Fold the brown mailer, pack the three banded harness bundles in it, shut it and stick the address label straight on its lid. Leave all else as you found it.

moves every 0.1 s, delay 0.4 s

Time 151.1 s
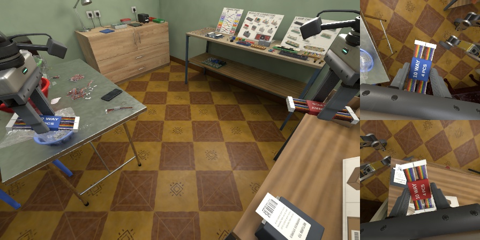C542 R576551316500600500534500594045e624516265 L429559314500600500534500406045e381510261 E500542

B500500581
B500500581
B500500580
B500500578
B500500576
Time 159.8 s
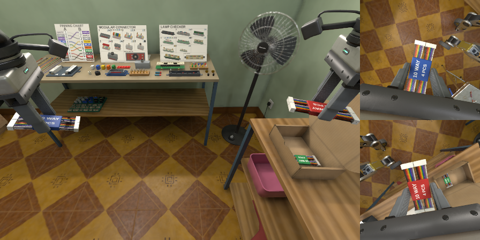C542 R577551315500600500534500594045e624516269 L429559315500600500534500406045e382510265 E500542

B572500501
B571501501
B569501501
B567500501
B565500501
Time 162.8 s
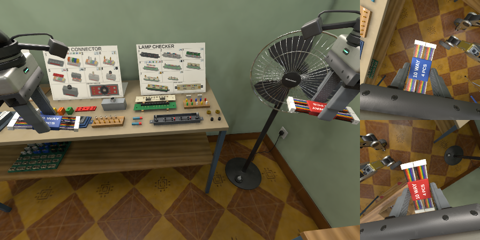C542 R577551315500600500534500594045e624516265 L430559315500600500534500406045e382510261 E500542

B500500433
R501500499 B500500429
B500500426
B500500423
L501500500 B500500421
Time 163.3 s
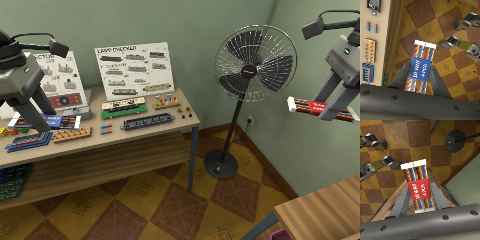C542 R577551315500600500534500594045e624516264 L430559315500600500534500406045e382510261 E500542

B500500419
B500500418
B500500417
B500500416
B500500416
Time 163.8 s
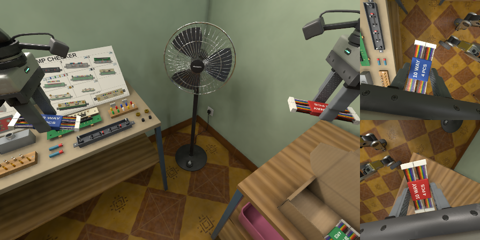C542 R577551315500600500534500594045e624516264 L430559315500600500534500406045e382510262 E500542

B500500418
B500500419
B500500421
B500500423
B500500425
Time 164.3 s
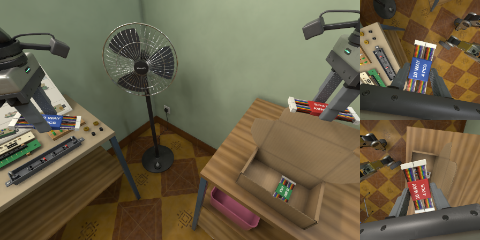C542 R577551315500600500534500594045e626516260 L430559315500600500534500406045e383510266 E500542

B500500428
B500500432
L499500500 B500500437
B500500441
B500500446
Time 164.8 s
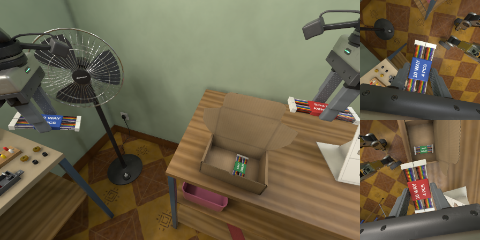C542 R577551315500600500534500594045e624516264 L430559315500600500534500406045e382510262 E500542

B500500451
R499500500 B500500456
B500500462
L500500499 B500500468
L499500499 B500500474
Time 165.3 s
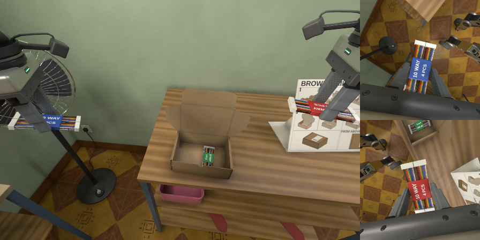C542 R577551315500600500534500594045e624516264 L430559315500600500534500406045e382510262 E500542

B500500481
R500500501 B500500487
R499500501 B500500493
hold
hold
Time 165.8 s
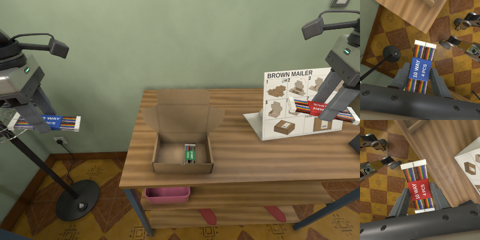C542 R577551315500600500534500594045e624516263 L430559315500600500534500406045e382510262 E500542

hold
hold
hold
R500504500e500504500 L500504500e500504500
R500510500e500511500 L500510500e500510500
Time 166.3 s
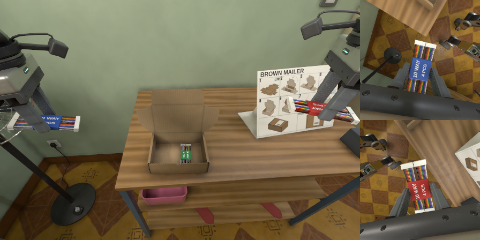C542 R577551315500600500534500594045e624516265 L430559315500600500534500406045e382510261 E500542

R500517500e500517500 L500517500e500517500
R500522500e500520500 L500522500e500521500
R500526500e501523499 L500526500e499523500
R500524500e501522499 L500524500e500522500
R500522500e500521500 L500522500e500521500
R500520500e500521500 L500520500e500520500
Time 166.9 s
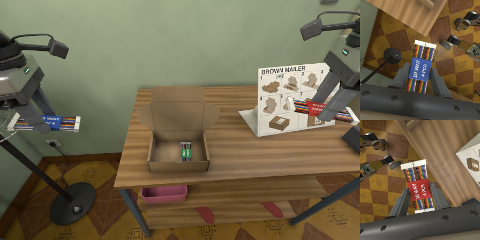C542 R577552315500600500534500594045e624516265 L430559315500600500534500406045e382510261 E500542

R500520500e500520500 L500520500e500520500
R500519500e500520500 L500519500e500520500
R500519500e500520500 L500519500e500520500
R500520500e500520500 L500519500e500520500
R500519500e500519500 L500519500e500520500
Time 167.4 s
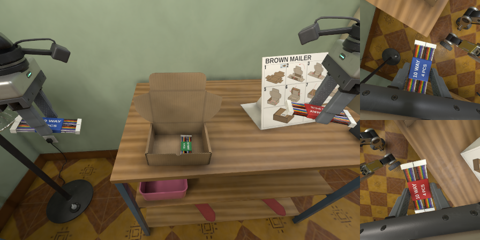C542 R577553315500600500534500594045e624518264 L429561315500600500534500406045e381512261 E500542

R500518500e500519500 L500519500e500519500
R500518500e500519500 L500518500e500519500
R500516500e499518500 L500515500e501518500
R500509500e499513501 L500509500e501513500
L500503500
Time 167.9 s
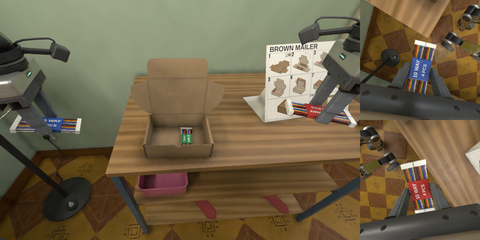C542 R577553315500600500534500594045e624517264 L430561315500600500534500406045e381511261 E500542

hold
hold
hold
R500501500
L508502504501496499500
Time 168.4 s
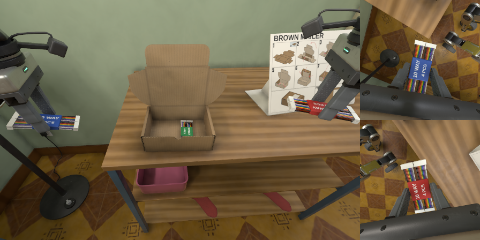C542 R577551315500600500534500594045e624516265 L429558315500600500534500406045e382510261 E500542

L527507513503486498500
L542510521505477497500
L548511524506474496500
L548511524506474495500e528485530
R500500500 L548511524506474495500
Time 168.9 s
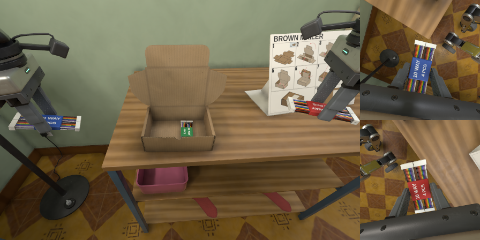C542 R577551315500600500534500594045e624516265 L431559315500600501537500407045e382510262 E500542

L548510524507473496500
L548510525507473496500
L548510525506474496500
L547511524506474496500
L546512523507474495500
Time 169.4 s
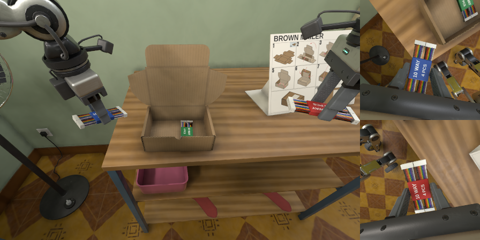C542 R577551315500600500534500594045e624516265 L456565328504599511575504434045e396502279 E500542

L543513523507473495500e547498520
L536517519506477496500e544501516
L524524513504487498500
L512530507501495499500
L505535503
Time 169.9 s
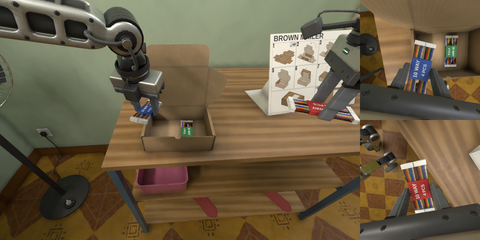C542 R577551315500600500534500594045e624516265 L479570339502597522596504474045e419499294 E500542

L501536501
L500532500501500500500
L500527500
L500523500
L499518500
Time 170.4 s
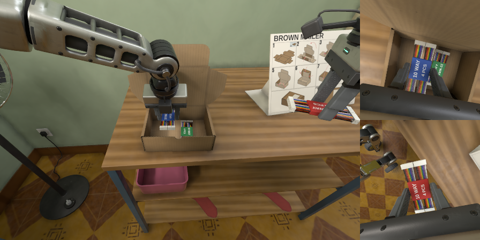C542 R577551315500600500534500594045e624516265 L493583346500596529600500501045e434504301 E500542

L499510500
L500504499500500500515
L500503499
hold
L500500500499500500500
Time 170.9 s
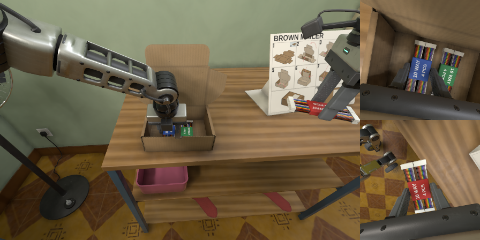C542 R577551315500600500534500594045e624516265 L493600347500596530600500502045e436512304 E500542

hold
hold
L500481500
L500461500e494477492
L500453500e494474490
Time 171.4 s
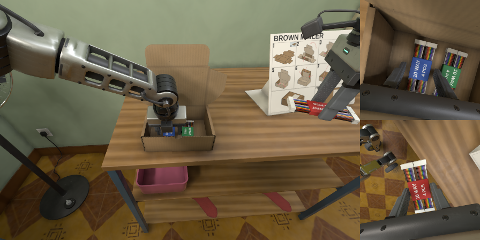C542 R577551315500600500534500594045e624516265 L493601347500595530600500502060e437512304 E500542

R497501501500502500500 L498456499500501501500
R478506509502510501500 L490462496499507502500
R458512517504518503500 L479469491497514503500
R449515521505522504500 L465478485495522504500
R449515521505523504500e477491530 L456484481494528506500
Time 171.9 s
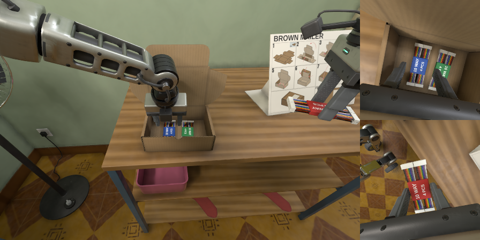C542 R577551315500600500534500594045e624516265 L493587347500596529600500502060e434505302 E500542

R449514521506523504500e473490530 L452487479494531507500
R450514522506523504500 L451487479495532507496
R450514522505523504500 L451487478494532507500
R449514521505523504500 L454487480494530507500
R449515521506523504500 L471493488496519505500
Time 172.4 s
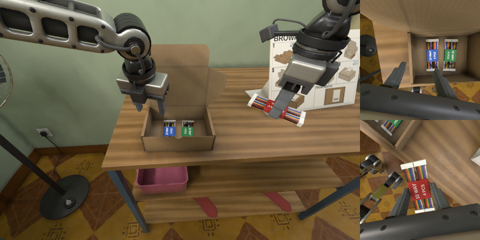C542 R559557323497600506559497581045e615513277 L482572341501597525597505476060e418499293 E500542

R450514522506523504500 L490498496
R451514522506523504500
R452515521506523504500e451500520
R457519518505521503500
R465523516504518503500
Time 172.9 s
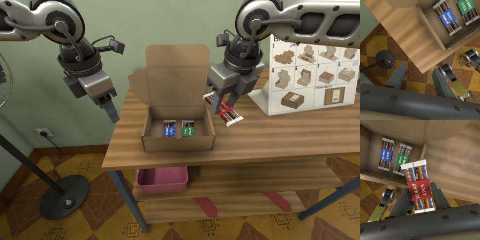C542 R529565336496598518590496544045e596511294 L456565330501599514566510425056e398502280 E500542

R478529511503511502500
R489533505502504501500
R496537502
R500538501
R501532500
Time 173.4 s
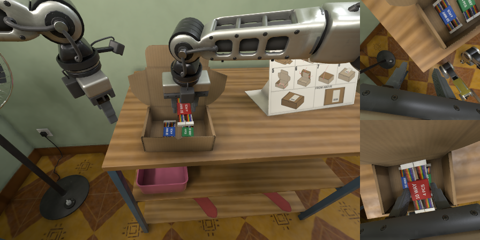C542 R505576346499596528600499505045e571514304 L456565330500599514565511425056e398502280 E500542

R500523499
R499513500
R500509499500500500514
hold
R501502500
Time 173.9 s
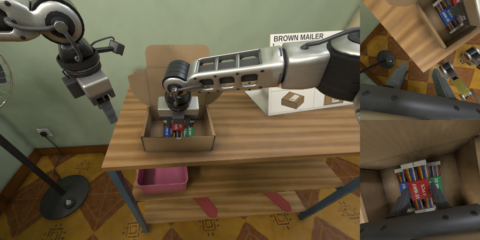C542 R502595347500596529600500502045e567524307 L456565330500599514566511425056e398502280 E500542

hold
hold
hold
R500481500 L499499508499504500500
R500462500 L499498515498509500500
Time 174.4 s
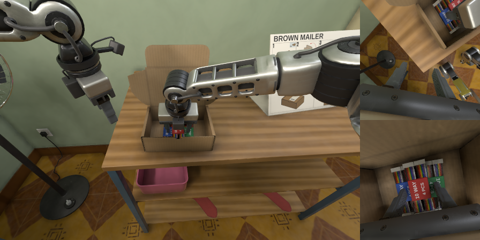C542 R502599347499596529600500502060e567526307 L456565330500599514566511425056e398502280 E500542

R500454500 L499497518498510501500e508499507
R502456499499499499500e503475495 L499496518499510501500
R510462498499494498500 L499496518499510501500
R520470497498487497500 L499498517498510500500
R533481494496478495500 L499498518498510500500
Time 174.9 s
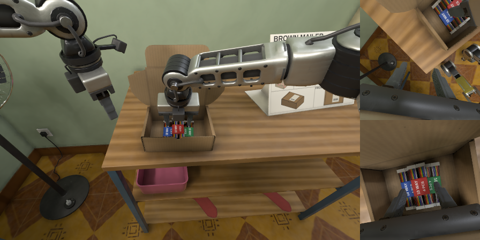C542 R502590347499596530600500502060e568522306 L455565333500599512560509421056e399502282 E500542

R543488492496472494500 L498497518498510501500
R548491491495469493500 L498496517498510501500
R548491491495468492500 L499497517498510501500
R547491493495468492500 L499497518499510501500
R545491497495468493500 L499497518499510501500
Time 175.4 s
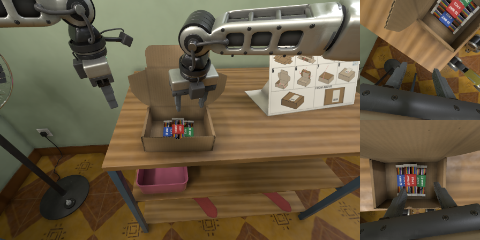C542 R513571345498597525596495527060e577512302 L454563344501600508542507410056e404503287 E500542

R538491507494469494500 L498497518498510500500
R530490519494469495497 L498497518498510500500
R521490533494469496500 L498498518499510501500
R515490542494470497500 L498497517499510501500
R512491542494472497500 L498498516498509501500
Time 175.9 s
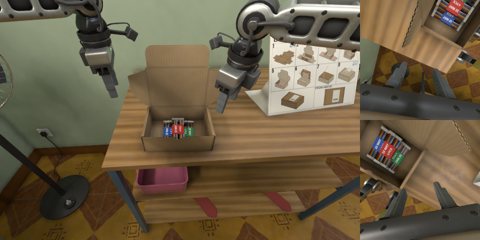C542 R538566342498599515562489577060e598513293 L454561354501600504524504403056e410505292 E500542

R510492539495475497500 L499498514498507501500
R507493531497481498500 L499498511499506501500
R503497516499490499500 L499498506
hold
hold
